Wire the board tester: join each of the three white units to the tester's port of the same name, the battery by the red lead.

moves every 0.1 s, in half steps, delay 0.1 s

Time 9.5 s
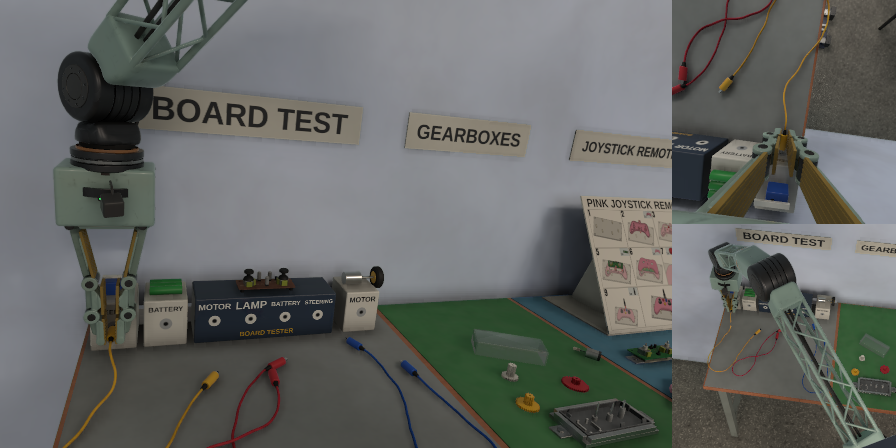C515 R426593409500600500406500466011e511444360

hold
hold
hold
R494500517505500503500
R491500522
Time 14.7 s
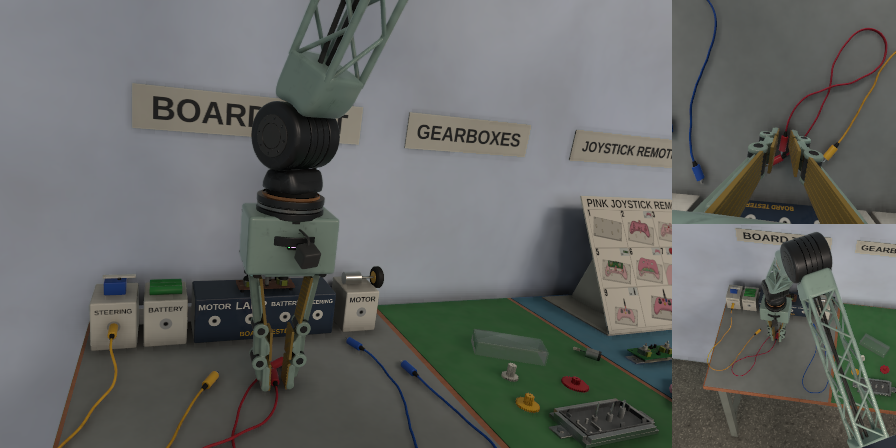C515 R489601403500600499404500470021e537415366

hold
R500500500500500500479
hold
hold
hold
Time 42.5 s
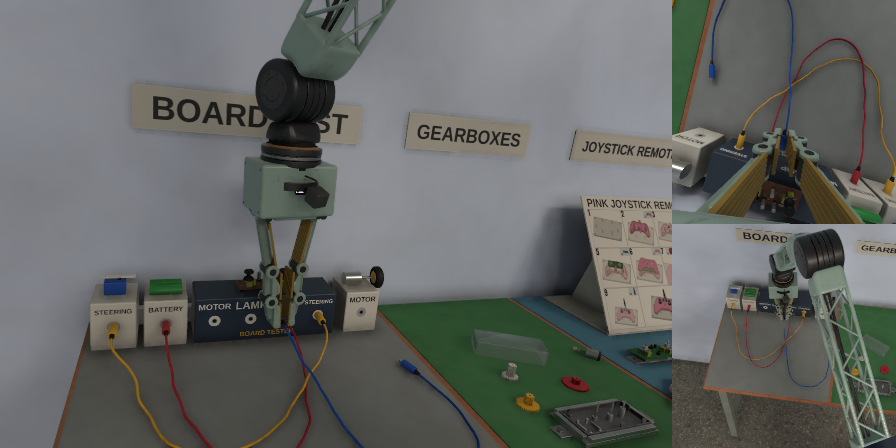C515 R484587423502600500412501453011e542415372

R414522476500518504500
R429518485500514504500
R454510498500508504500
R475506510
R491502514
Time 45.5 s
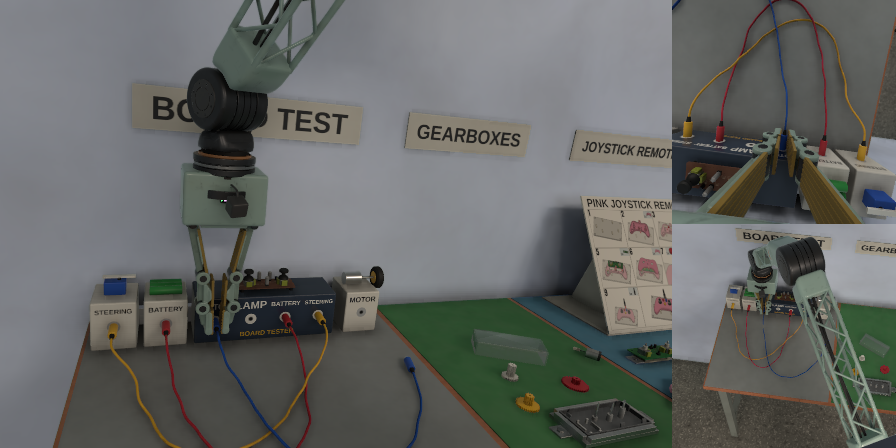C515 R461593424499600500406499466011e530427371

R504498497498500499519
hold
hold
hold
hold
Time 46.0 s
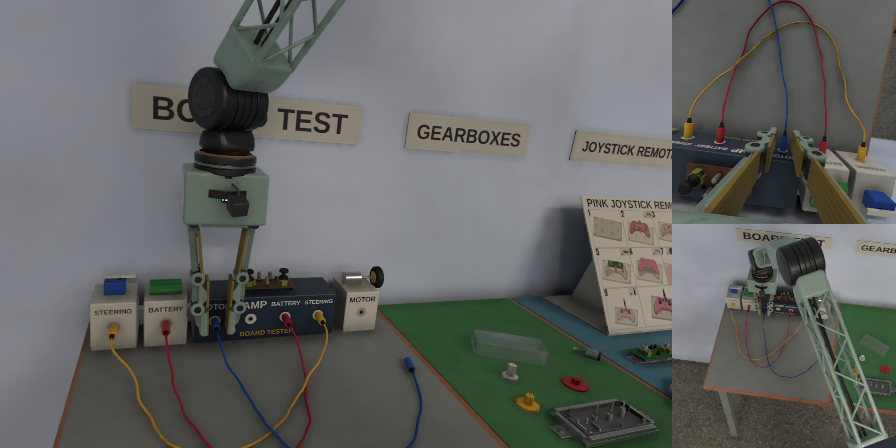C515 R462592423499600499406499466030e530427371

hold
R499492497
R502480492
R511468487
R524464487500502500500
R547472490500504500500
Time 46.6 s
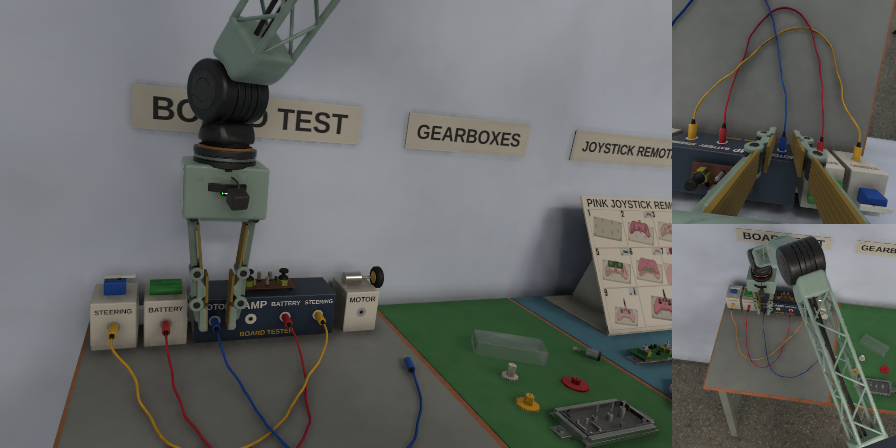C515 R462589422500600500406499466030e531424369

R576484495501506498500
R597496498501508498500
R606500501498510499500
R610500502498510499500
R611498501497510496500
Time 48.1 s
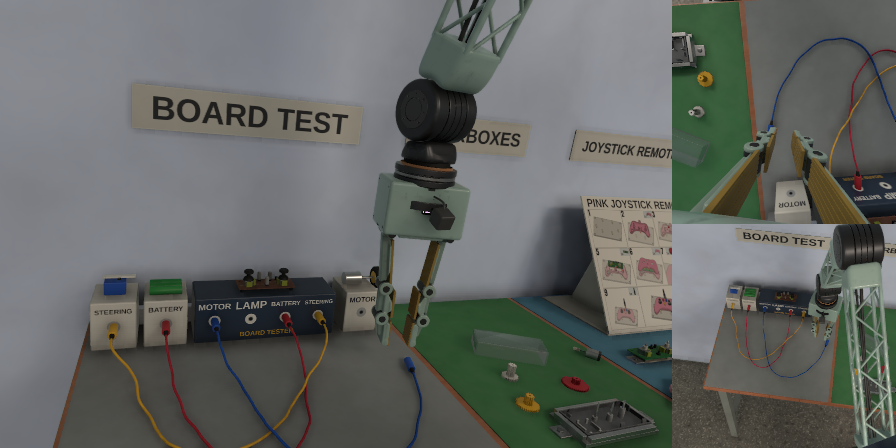C515 R536590422498600500401498488030e569400379

R522512500
hold
hold
hold
hold
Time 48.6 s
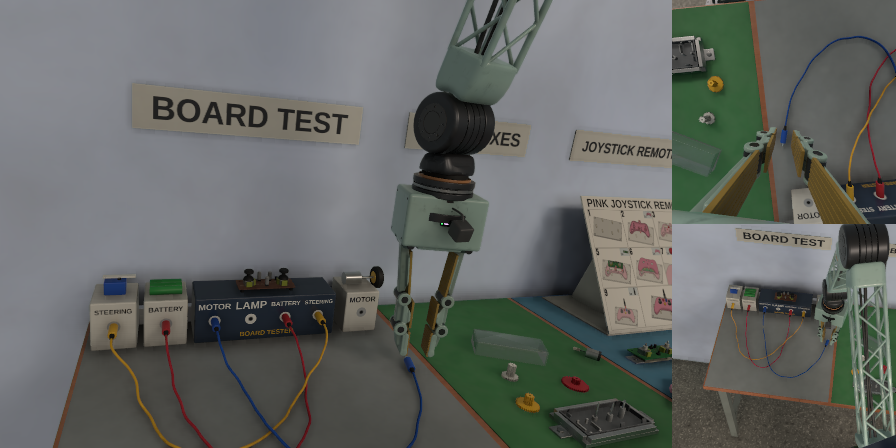C515 R542592422499600500401499490030e571400381

hold
R500510500
R500520500
R497534501500502500500
R497538501
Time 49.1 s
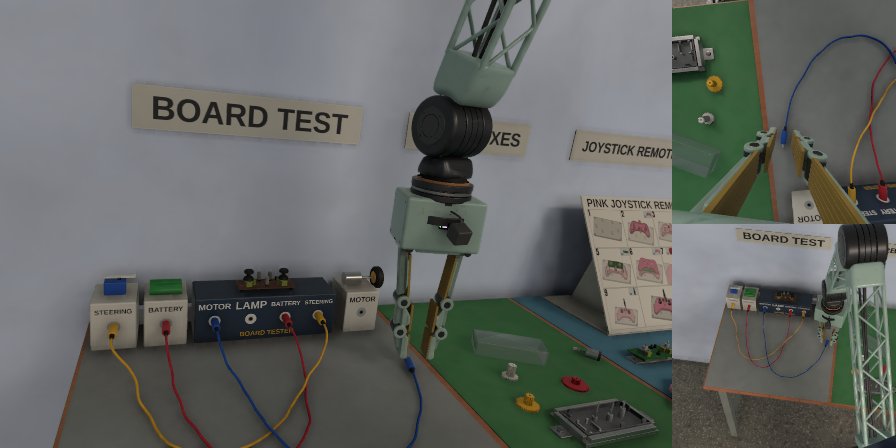C515 R542594422500600500401500490030e570402382

R498532499
R501522498
hold
R499504502
hold
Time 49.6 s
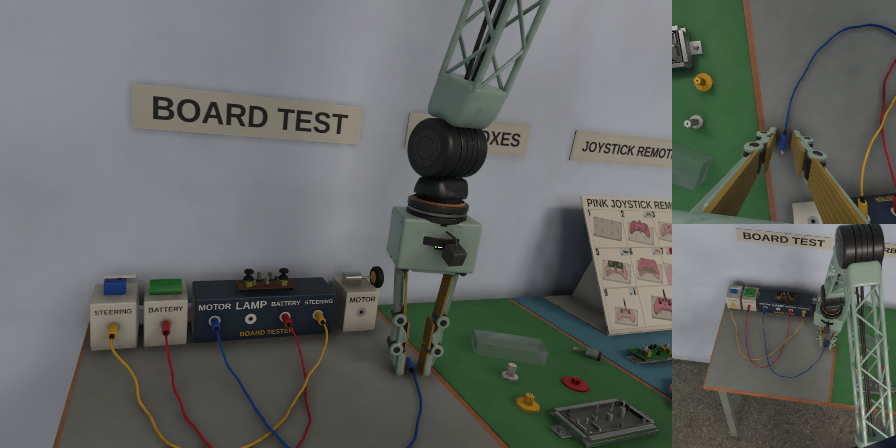C515 R542601422500600500400500491030e567407386

R500500500500500500470
hold
hold
hold
hold
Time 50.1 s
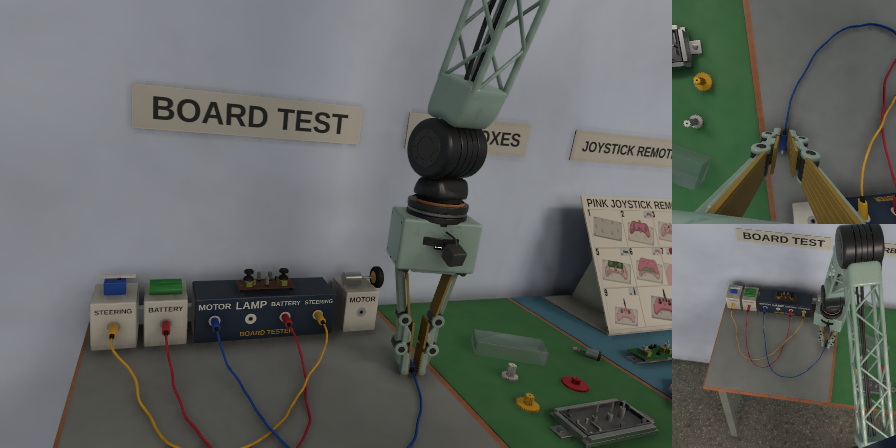C515 R542601422500600500400500491012e567407386

hold
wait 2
R499486502
R497474505500496500500
R485466517500490500500
R470470534500484500500
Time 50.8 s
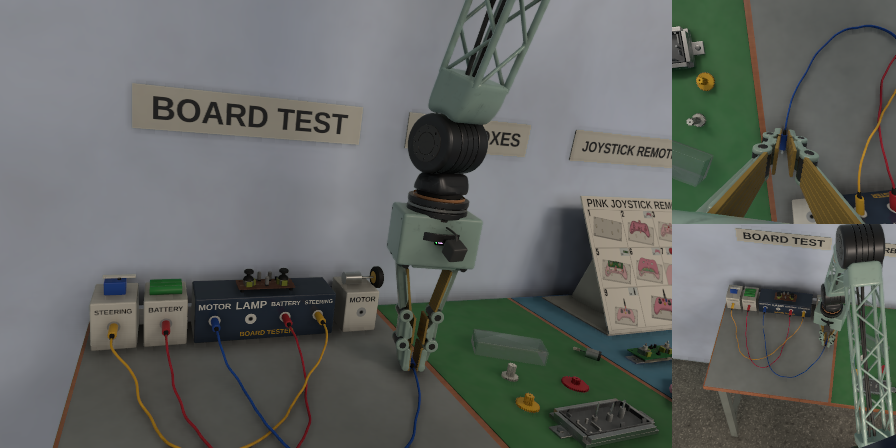C515 R541598422500600500401500490011e568405385

R451478554498480499500
R443486568500476500500
R442494569500476500500
R451494559502480501500
R468496542
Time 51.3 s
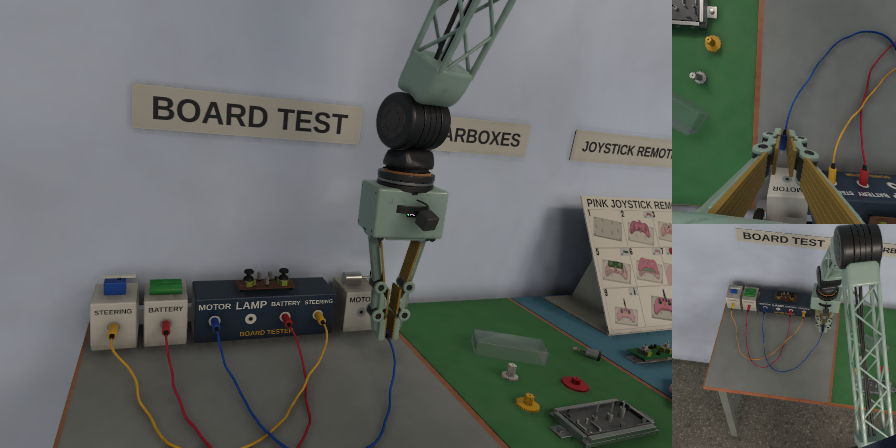C515 R530593435501600498404501472011e565408386

R484500528505496504500
R496500513
hold
hold
R500500500
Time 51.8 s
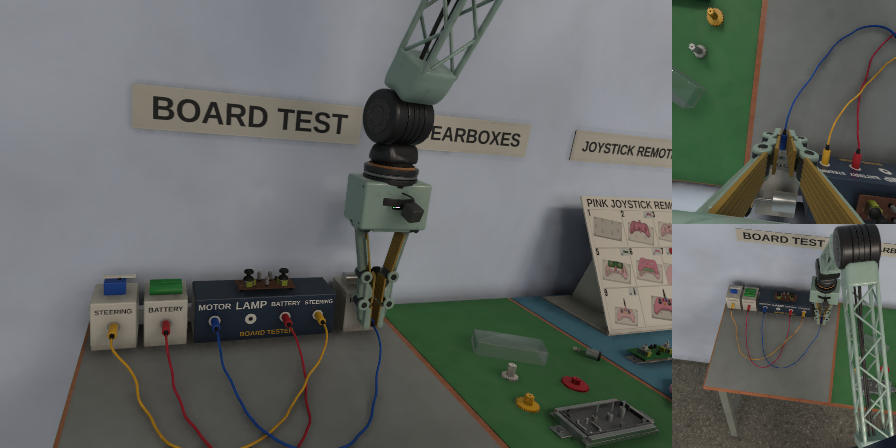C515 R525593442500600500406499467011e565411388

hold
hold
R499500506
R496500513
R494500517502500501500
R494500517
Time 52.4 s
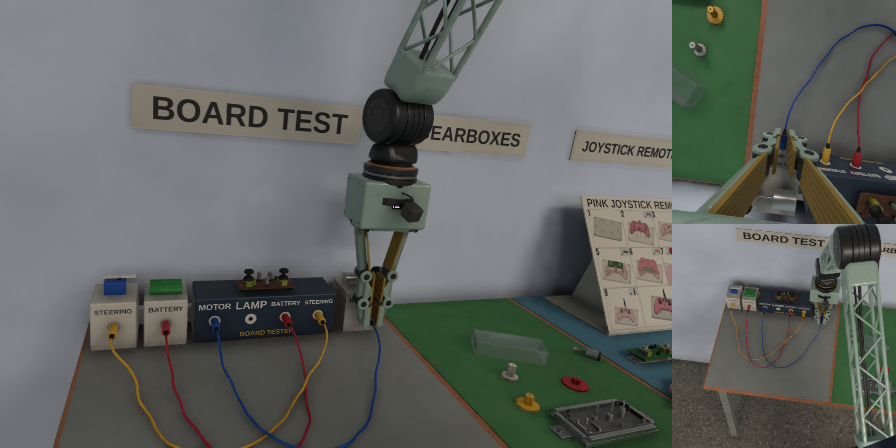C515 R525593443500600500406500467011e565411388

R495500515504500500500
R494502517506500501500
R495500515
hold
hold
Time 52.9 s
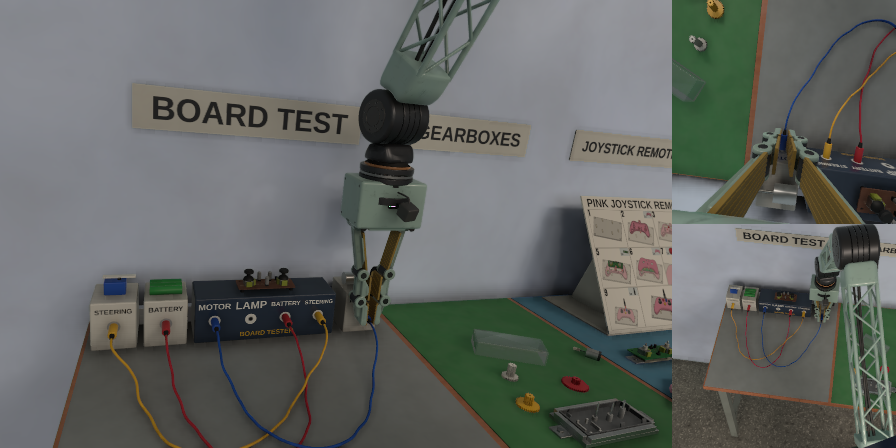C515 R524593445500600501406500467011e564412389

R494500517
R492500521505500503500
R490500524
R490500524
R491500522
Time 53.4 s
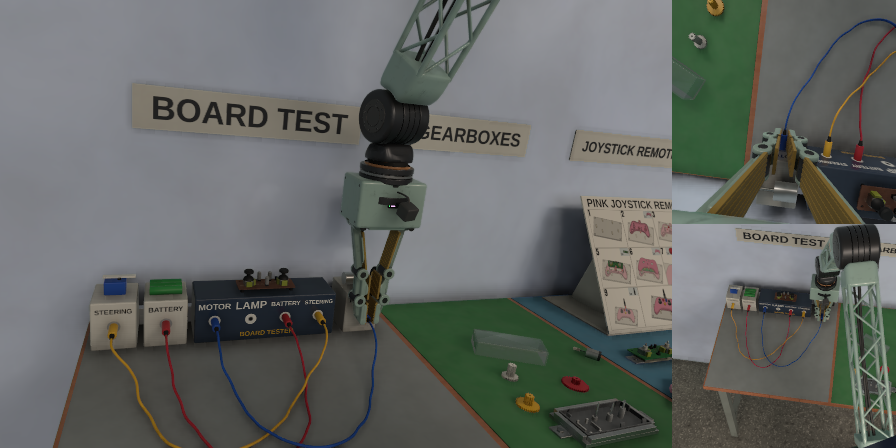C515 R524593446500600501406500467011e564412390

R492500521
R495500515
R496500507504500502500
R499498502502500501500
R502498496500500500500
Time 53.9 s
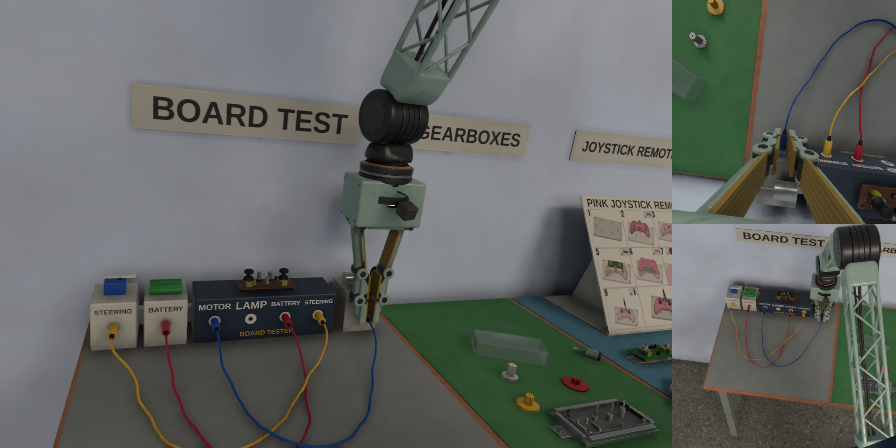C515 R524593446500600500406500466011e564413390

hold
hold
R502498496498500499519
hold
hold
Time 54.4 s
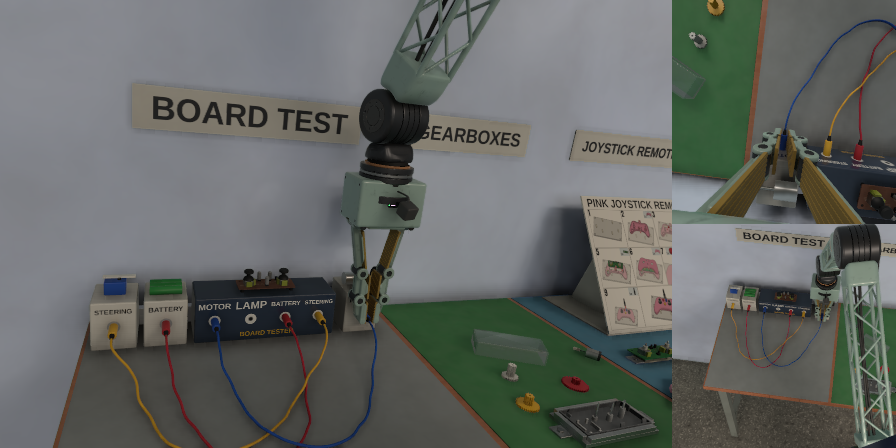C515 R524593446499600500406499466011e564413390

hold
R500500500500500500529
R502488496
R504474493
R507450481
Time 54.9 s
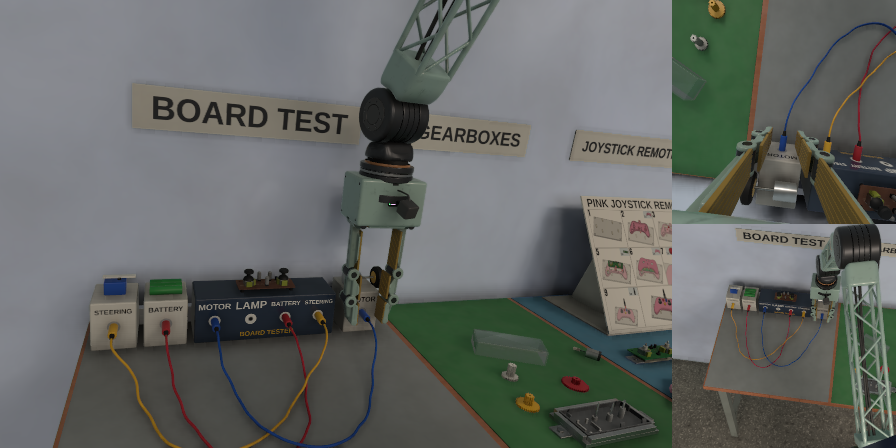C515 R524592446500600499406500466053e565412389

R510434469
R517428451
R520434441
R520444441
R517452451
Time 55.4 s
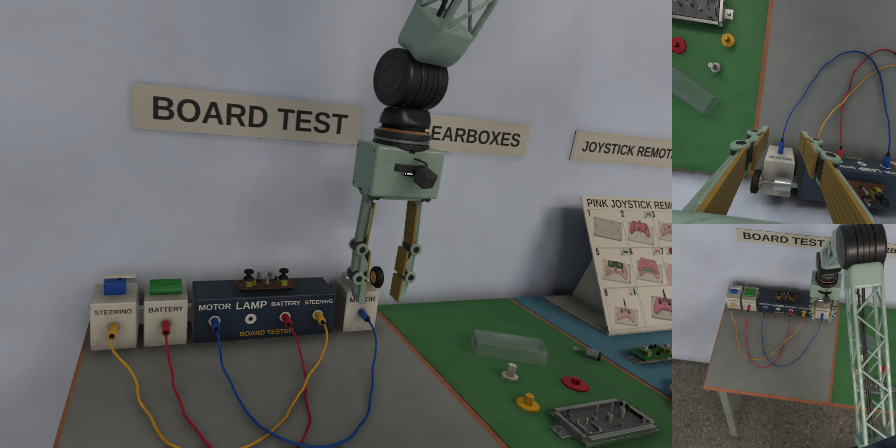C515 R527577436499600500406499466059e570398378

R512468466
R508482479
hold
R501500498
hold
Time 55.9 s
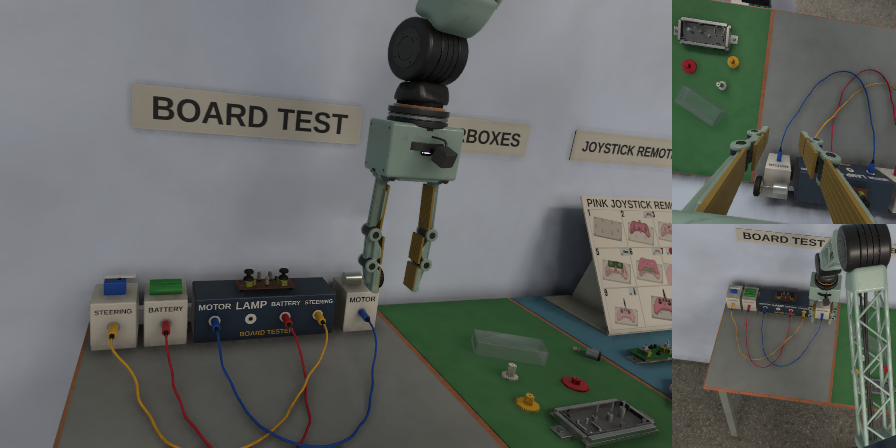C515 R530569428499600500406499466059e574390371

hold
hold
hold
hold
hold
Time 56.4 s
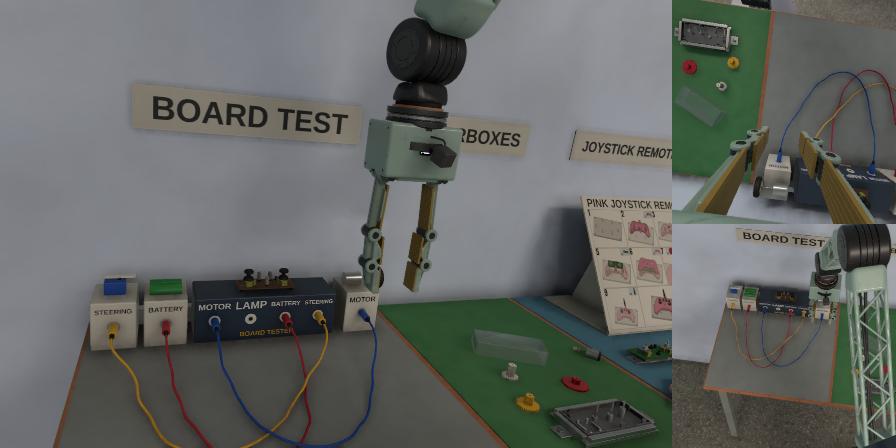C515 R530569428500600499406499466059e574391371

hold
hold
hold
hold
hold
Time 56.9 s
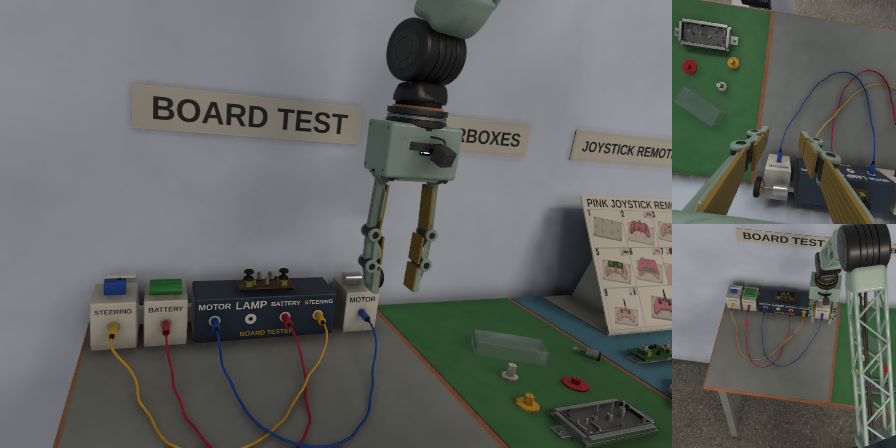C515 R530569428500600499406499466059e574391371

done
